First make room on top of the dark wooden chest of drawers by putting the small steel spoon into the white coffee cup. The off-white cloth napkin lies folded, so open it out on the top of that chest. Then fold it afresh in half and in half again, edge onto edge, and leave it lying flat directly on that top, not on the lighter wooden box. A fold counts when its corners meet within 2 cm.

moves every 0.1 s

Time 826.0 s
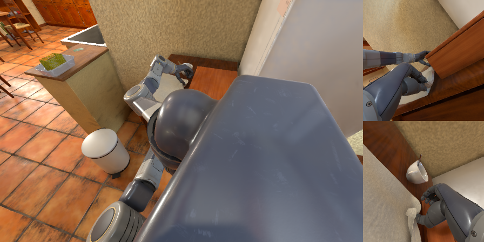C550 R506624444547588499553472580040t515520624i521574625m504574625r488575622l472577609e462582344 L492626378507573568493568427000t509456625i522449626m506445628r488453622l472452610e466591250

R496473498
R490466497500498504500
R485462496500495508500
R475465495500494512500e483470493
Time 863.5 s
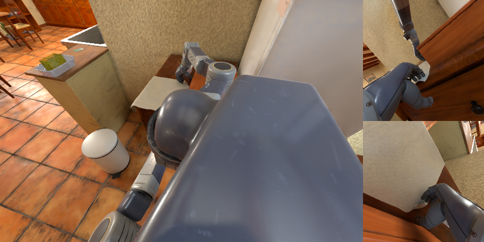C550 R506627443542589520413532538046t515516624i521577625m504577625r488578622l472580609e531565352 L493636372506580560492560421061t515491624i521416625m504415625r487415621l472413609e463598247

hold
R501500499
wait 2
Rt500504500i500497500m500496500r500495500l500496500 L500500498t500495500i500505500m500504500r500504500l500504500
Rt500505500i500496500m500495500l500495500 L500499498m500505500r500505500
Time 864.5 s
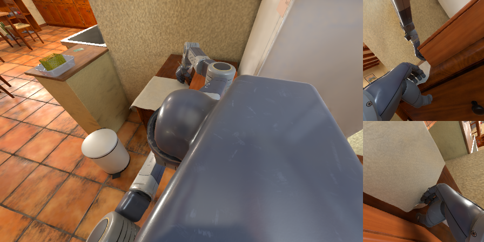C550 R506627443541589519413532538033t515523624i521571625m504569625r488569622l472572609e531565352 L492635371506580560493561421050t515484624i521420625m504419626r487423621l472421609e462598246

R502499499t500504500i500496500m500495500r500494500l500495500 L499498499t500496500i500505500m500506500r500505500l500504500
Rt500504500i500496500m500495500r500494500l500495500 L500498500t500496500i500505500r500505500l500504500
Rt500504500i500496500m500495500r500494500l500495500 L500498500t500496500i500505500m500506499r500505500l500504500
R501499499t500505500i500496500m500495500r500494500l501495500 L501498500t500497500i500505500m500506499r500505500l500505500
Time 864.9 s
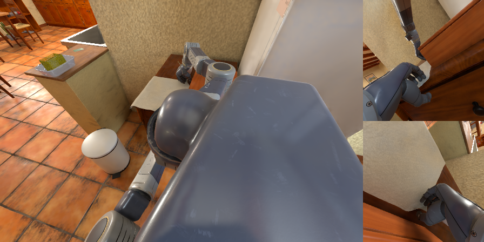C550 R507627443541589519413532538022t515527624i521566625m504563625r488561622l472565609e531566353 L492635372506580560493560421041t515480624i521424626m504423626r487429622l472425609e462597247

Rt500505500i500496500m500495500r500494500l501495500 L501498501t500496500i500506500m500506500r500505500l500505500
Rt499505500i500496500m500495500r500494500l500495500 L501498501t500496500i500506500m500505500r500505500l500505500
Rt499505500i500496500m500495500r500494499l500495500 L501498501t500496500i500506500m500505500r500505500l500505500
Rt500505500i500496500m500495500r500494499l500495500 L501498501t500496500i500506500m500506500r500505500l500505500
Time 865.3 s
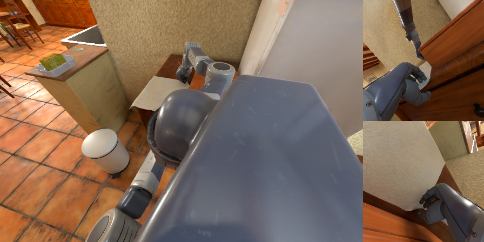C550 R507627444542589520413532538011t515533625i521561625m504557625r488554622l472559609e531566353 L492634373506580560493560421031t515475624i521430626m504429625r487435622l472432609e463596248

Rt500505500i500496500m500495500r500494500l500495500 L500498500t500496500i500507500m500505500r500505500l500506500
Rt500505500i500496500m500495500l500495500 L500497499t500496500i500507500m500505500r500505500l500506500
Rt500505500i500495500m500495500r500497500l500495500 L500497499t500496500i500508499m500506499r500505500l500506500
Rt500506500i500495500m500494500l500494500 L500496500t500496500i500509499m500506500r500505500l500506500
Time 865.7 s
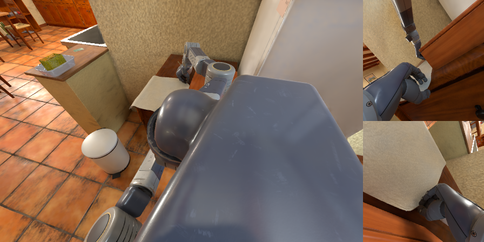C550 R507627444542589519413532538000t515539625i521556625m504552626r488548622l472553609e530566353 L492633374506580560493560421021t515471624i521435626m504435625r487441622l472439609e463595248

Rt500506500i500495500 L501496500t500496500i500508499m500505500r500505500l501506500
Rt500508499i500494499 L501495499t500495500i500507499m500505500r500505500l501506500
Rt500504499i500493499 L501495499t500495500i500507500m500506500r500505500l500506500
Ri500492498 L500495499t500495500i500506500m500505500r500506500l500506500
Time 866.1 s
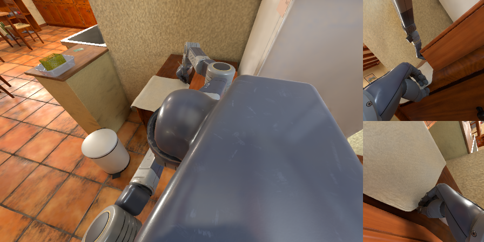C550 R507627444542589519413532538000t515538626i521554626m504551628r488547622l472549609e531566353 L492632374506580560493560420007t515465624i521444626m504442626r487447622l472447610e463593249

Rt501516495i499492497m501493496 Lt500495500i500506500m500505500r500506500
Rt502528490i498488495m501490495 Lt499495500i500507499m500506500
Rt504536484i498484492m501488493 Lt499495500m500506500
Lt500493499i500505498m500506499
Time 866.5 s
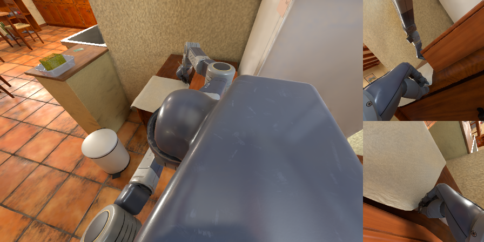C550 R507627444541589520413532538000t514539626i520553626m502550627r488547622l472548609e531566353 L492631374506580560493560421000t515462625i522449626m504448626r487452622l472451610e463593249

Lt500492499m500505499
Lt501486495i499508497m500504498
Lt503476490i498514495m501507496
Lt504468484i497519492m501509494
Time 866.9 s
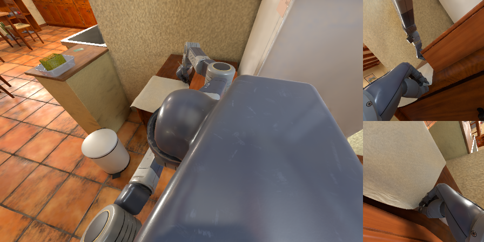C550 R507627444541589519413532538000t513539626i519554626m501550627r488547622l472548609e531566353 L492631374506580560492560421000t514460625i522449626m504448626r487453622l473451610e463593249

hold
Lt504469485m501510495
hold
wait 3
R501496499 L501497498501501500500
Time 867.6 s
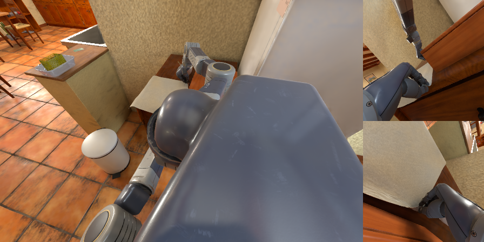C550 R507627444541589519413532538000t513539626i519554626m501550627r488547622l472548609e531566353 L492631374506580560493560421000t514460625i522451625m504448626r487453622l473451610e463593249

R501492499 L500493498503502499500
R501487498501500502500 L500487497506504496500
R502482498501501503500 L500481496509505494500
R503478498501501503500 L498476495510505493500
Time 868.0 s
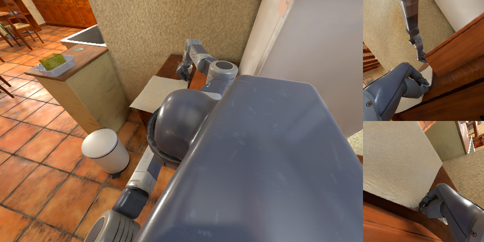C550 R507623444540590520413530539000t513539626i519554626m501550627r488547622l472548609e532564352 L493626374513574566492567426000t513460625i522451625m504448626r487453622l473451610e462598246

R502476498501501503500 L498475495509505492500
R503477499501501503500 L497475497504502489500
R504480498501501503500e503490499 L498476498498499485500e492496502
R504481498502501503500 L499478498496498484500e480483506
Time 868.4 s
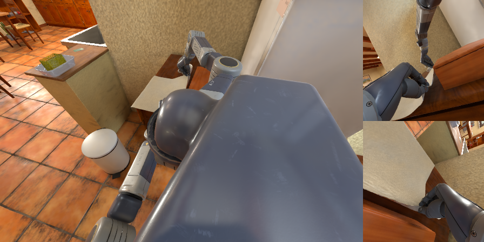C550 R508614444536591520412526540000t514539626i519554626m502550627r488547622l472548609e534560351 L492617374524567570498573431000t513460625i522452625m504448626r487453622l473451610e459599245

R504482498502501503500 L500477498494497480500e476477508
R505483498501501503500 L499476497494496478500
R504483498501501502500 L499479497492496478500
R504484498502501502500 L499480498493497480500
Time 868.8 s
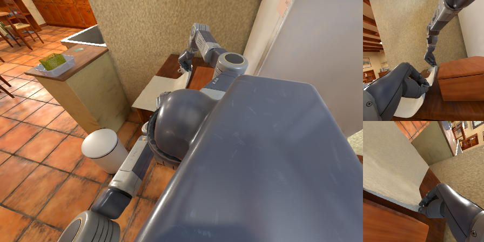C550 R509606444533592522412521543000t514539626i519554626m502550627r488547622l472548609e537557350 L492608374539564566520565426000t513460625i522452625m504448626r487453622l473451610e450591247

R504485497502501503500 L500484498494497483500
R505484497501501503500 L501484498495498484500
R505483498501500503500 L501484498495498484500
R505483498502500503500 L500483498496500484500
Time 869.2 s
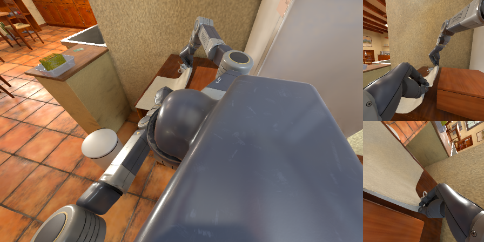C550 R511599443529593524412516544000t514539626i519554626m502549627r488547622l472548609e539555348 L493601374552557563538551423000t513460625i522452625m504448626r487453622l473451610e445584249

R504483498502501503500 L500482498496501484500
R503481497502501503500 L501481498496502484500
R503480497501500503500e500491499 L502481498496502484500
R504480498501500503500 L500480498496502484500
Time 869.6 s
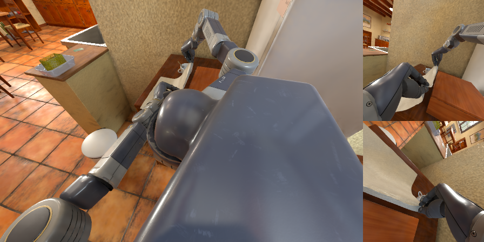C550 R512592443525593526411511545000t514539626i519554626m502549626r488547622l472548609e541552347 L493593374567546559547536419000t513460625i522452625m504448626r487453622l473451610e442575250

R504480498502500503500 L501480498496502484500
R503479498502501503500 L501480497495502484500
R503480498501501503500 L502481497496502485500
R502483498501500502500 L501483497497502487500
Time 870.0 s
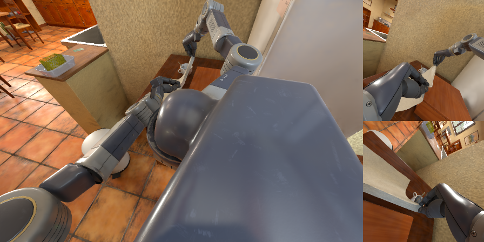C550 R513583443521594527411506546000t514539626i519554626m502549626r488547622l472548609e542550346 L494584373578532554551519416000t514460625i522451625m504448626r487453622l473451610e441562251

R502486498501500502500 L501487497497502490500
R502490498501500501500 L501490497498501493500
R502494498501500501500 L502494497499500496500
hold
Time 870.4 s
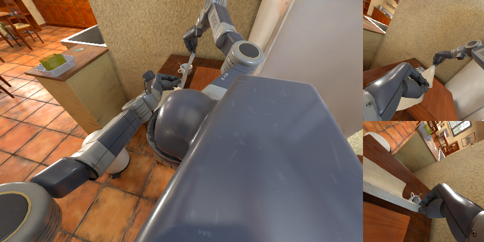C550 R514579443519594528411504546000t514539626i519554626m502549626r488547622l472548609e542548346 L494580373582525552551510415000t514460625i522451625m504449626r487453622l473451610e442557251

hold
R500499499
L500499498
hold
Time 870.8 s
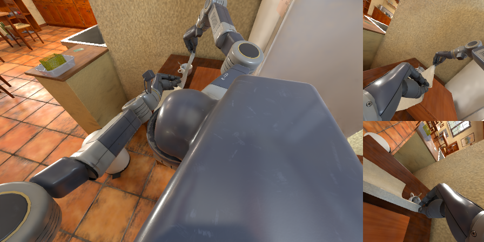C550 R513579443519594528411504546000t514539626i519554626m502549626r488547622l472548609e542548346 L494580373582525552551510415000t514460625i522451625m504449626r487453622l473451610e442557251

L501499497
hold
R501499498
hold
R501500498
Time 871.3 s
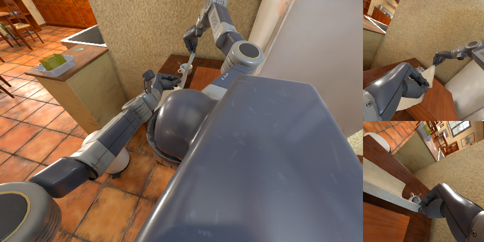C550 R513579443519594529411504546000t514539626i519554626m502549626r488547622l472548609e542548346 L494579373582525552551510415000t514460625i522451625m504449626r487453622l473451610e442557251

R501504498e498503501 L501504498e503505501
R501512498e497511501 L501513498e503513501
R501519499e497520502 L501520497e503520501
R500523499e498524502 L501523497e502523501
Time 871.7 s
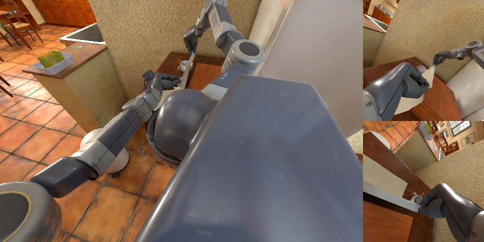C550 R514579443519594529411504546000t514539626i519554626m502549626r488547622l472548609e542546346 L494580373582525552551510415000t514460625i522451625m504449626r487453622l473451610e442556252

R500524498e499524502 L501524498e502524501
R501522498e499523501 L500522497e503523501
R502516498e496519502 L501516497e502517501
R501507498e496511502 L501507497e502508501
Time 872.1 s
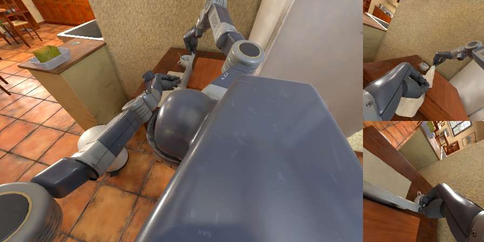C550 R514579443519594528411504546000t514539626i519554626m502549626r488547622l472548609e542547345 L494580373582525552551510415000t514460625i522451625m504449626r487453622l473451610e442556251

Re496504503 Le502501502
hold
hold
hold
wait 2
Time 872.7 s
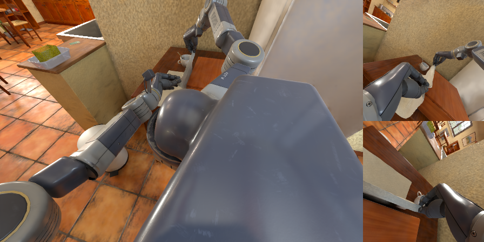C550 R513579443519594528411504546000t514539626i519554626m502549626r488547622l472548609e542547346 L494579373582525552551510415000t514460625i522451625m504449626r487453622l473451610e442556251

R498500500501500499500 L498501498500499499500
R494501501 L495502499499498498500
R487503503501500498500 L489504500498495497500
R481505505501501497500 L485506502497492496500
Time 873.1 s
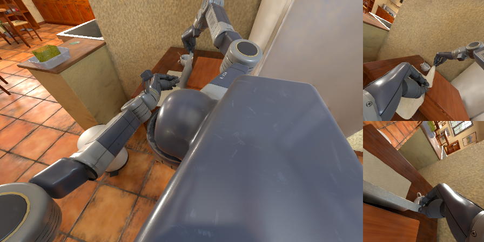C550 R510580444520593529411505546000t514539626i519554626m502549626r488547622l472548609e540548347 L491580374580523555555507417000t514460625i522451625m504449626r487453622l473451610e441558251

R477507507502501496500 L482509503497491495500
R474509508502501495500 L480510504497490494500
R474511508502501495500 L479512503496488493500
R476512507501500494500 L480512503496488493500
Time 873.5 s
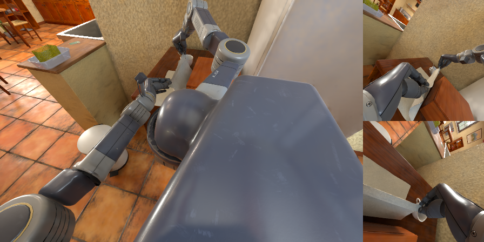C550 R500584448527591531413510548000t514539626i519554626m502549626r488547622l472548609e534548351 L482585377573520565567497426000t514460625i522451625m504449626r487453622l473451610e440570249

R478514506501500494500e479500509 L481514503496488494500
R479517506502501494500 L483515503496489494500
R481519506502500494500 L484518503496489493500
R482521505502499494500 L486520503497490493500
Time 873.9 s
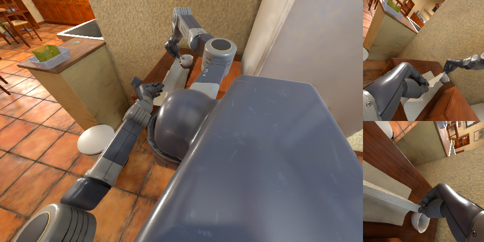C550 R490591451536588532414518548000t514539626i519554626m502549626r488547622l472548609e525549354 L474592380563518576578485439000t514460625i522451625m504449626r487453622l473451610e444581249

R485522504502499495500 L488521502497492494500e512508502
R488521503502499496500 L491520501497494495500
R491517502501500496500 L493516500497495496500
R493513501501500497500 L495513499498496497500
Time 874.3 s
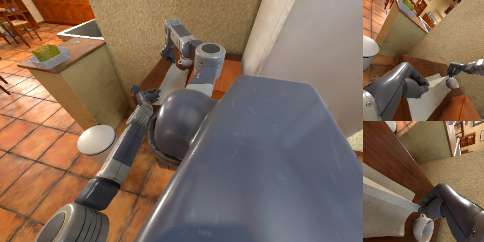C550 R484600454542584534415523548000t514539626i519554626m502549626r488547622l472548609e520553356 L469601381556517581582476448000t514460625i522452625m504449626r487453622l473451610e448584249

R496508500501499498500 L497508498499497498500
R498504500 L499505498499498498500
R500501499
hold
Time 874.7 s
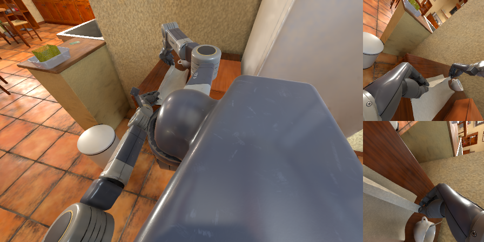C550 R483603454543583534415524548000t514539626i519554626m502549626r488547622l472548609e518554357 L467604382554517582583473451000t514460625i522452625m504449626r487453622l473451610e450585249

hold
hold
R502495498 L502494497501501501500
R503490498500500501500 L502489497502502503500
R505482497500500503500 L504482496503504504500
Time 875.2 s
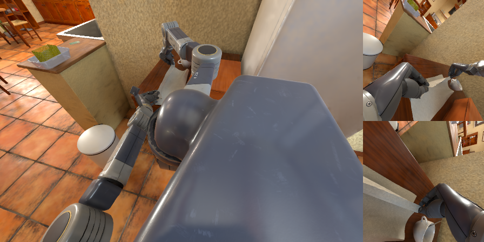C550 R483602454543584534415524548000t514539626i519554626m502549626r488547622l472548609e518554357 L468602381555517582583475450000t514460625i522452625m504449626r487453622l473451610e449585249

R508475496500500505500 L506475496504506506500
R510469495499500506500e506487496 L508469495505508508500
R513466494499500507500 L510466494506509509500
R516466494500500507500 L513467493507509509500e487481500
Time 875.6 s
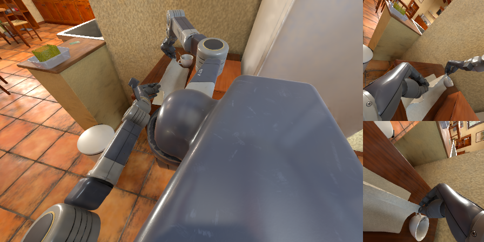C550 R486590453536587533414517547000t514539626i519554626m502549626r488547622l472548609e522548355 L471590380561518577579487440000t514459625i522451625m504449626r487453622l473451610e444581249

R520468493500500508500 L517469492507511508500e488477502
R525471492500499508500 L521471491506512508500
R528474491500499508500 L524474491506513508500
R529477490500499508500 L527478490506513508500t505470486
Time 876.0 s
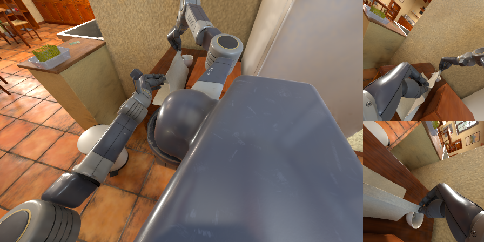C550 R496579450526591533412508547000t514539626i519554626m502549626r488547622l472548609e531546352 L479579378571519568569502427000t513459624i522451625m504448626r487453622l473451610e439570249

R531480490500499507500 L528480489506512507500
R532482490501499507500 L529482488505512507500
R532483490501500507500 L530484488505513507500
R533486490501500507500e516501489 L531487488505514507500
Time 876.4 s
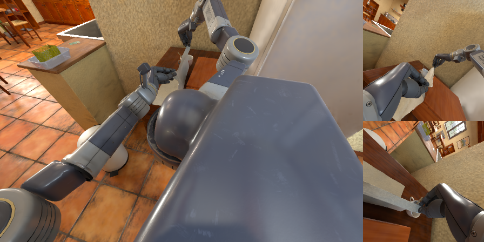C550 R508571446516593534411498546000t514539626i519554626m502549626r488547622l472548609e539546347 L491572374580523556554515417000t513458624i522450625m504448626r487453622l473451610e440558250

R532491490502499508500e517507489 L530491489505514506500
R525500492502499506500e510524497 L524500490503511505500
R518508494501500504500e502535503 L518508492501509503500
R512514497e497532505 L512512494499506501500
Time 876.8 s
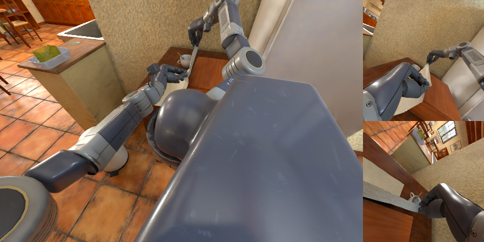C550 R518571443507593535412489546000t514539626i519554626m502549626r488547622l472548609e544554345 L501572371586526544539521411000t513458624i522450626m504448626r487453622l473451610e445552253

R508516498e498521503 L507515495497503499500
R504513498e497515503 L504513495497502499500
R503507498e496510504 L503509495498501499500
R502503499 L503503496
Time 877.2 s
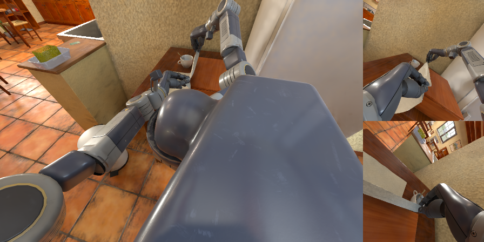C550 R520578442507593535412489546000t514539626i519554626m502549626r488547622l472548609e544563345 L503578371587527541538517409000t513458624i522450626m504448626r487453622l473451610e446553253

L502501496500501500500
hold
hold
hold
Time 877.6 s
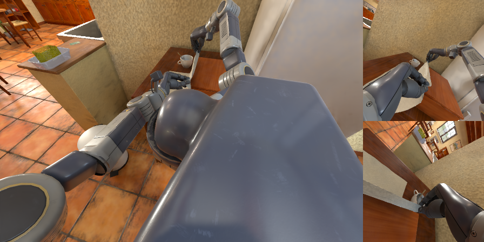C550 R520578443507593535412490546000t514539626i519554626m502549626r488547622l472548609e544563345 L504579371587527541538516409000t513458624i522449626m504448626r487453622l473451610e447553253

hold
hold
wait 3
R499499500500500499500 L498500497500500499500
R495500501 L495501498499499499500
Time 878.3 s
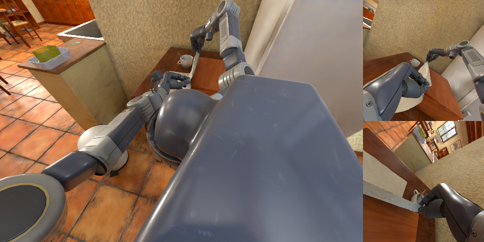C550 R520578443508593535412490546000t514539626i519554626m502549626r488547622l472548609e543563346 L503579371587527541538516409000t513458624i522450626m504448626r487453622l473451610e447554253

R490503502499500497500 L490503500498496498500
R485506503498500496500 L485505501497494497500
R482509504499500495500 L483510502496492495500
R481512504500499494500 L482514502495490494500
